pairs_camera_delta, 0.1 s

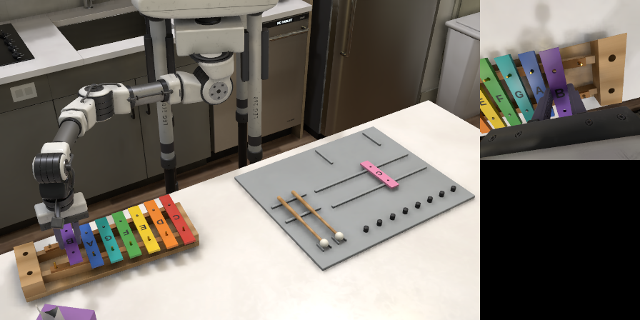R -417 198 1349, 1 81 58, -90 26 -35, 29. Base. Camera 1041, 0 -81 -59

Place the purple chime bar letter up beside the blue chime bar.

position x=+0 y=+1 z=+1 grip=-10
